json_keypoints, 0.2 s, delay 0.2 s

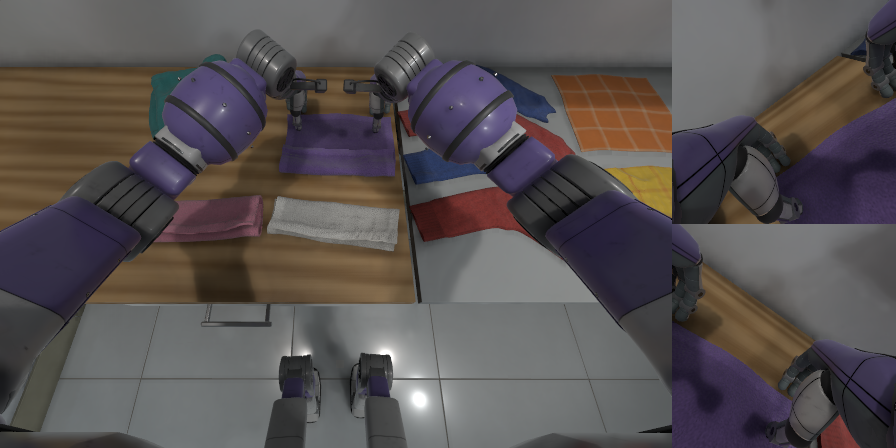R 639 -91 783, -3 0 -100, 100 -4 -3, 41, tips 15 19 124, 21 75 126, 4 75 125, -13 76 122. L 646 86 783, -3 0 -100, -100 4 3, 42, tips 15 -18 125, 22 -75 126, 4 -75 126, -12 -76 122. Base. Head 0 66. Camera 155 0 1262, 41 0 -91, 0 -100 0
{"right": {"points": [642.2, -91.4, 902.8, 607.9, -89.9, 783.8, 669.3, -92.2, 781.9], "thumb": [14.8, 18.7, 124.2], "index": [21.1, 75.3, 125.6], "middle": [4.1, 75.2, 125.5], "ring": [-13.0, 75.8, 121.6]}, "left": {"points": [649.1, 86.1, 903.0, 615.2, 87.0, 783.9, 676.8, 84.3, 782.3], "thumb": [15.0, -18.2, 124.5], "index": [21.5, -74.9, 125.6], "middle": [4.1, -74.9, 125.6], "ring": [-12.5, -76.3, 122.0]}, "base": [0.0, 0.0, 0.000], "head": [0.001, 1.150]}

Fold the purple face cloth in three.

{"right": {"points": [643.0, -91.1, 895.8, 608.4, -89.7, 776.8, 669.9, -91.9, 774.9], "thumb": [15.0, 19.2, 124.2], "index": [21.1, 74.6, 125.6], "middle": [4.1, 74.5, 125.4], "ring": [-13.0, 75.9, 121.6]}, "left": {"points": [650.1, 86.0, 895.2, 616.2, 87.0, 776.0, 678.0, 84.3, 774.5], "thumb": [14.9, -18.4, 124.6], "index": [21.5, -74.2, 125.5], "middle": [4.2, -74.2, 125.5], "ring": [-12.4, -76.4, 121.9]}}
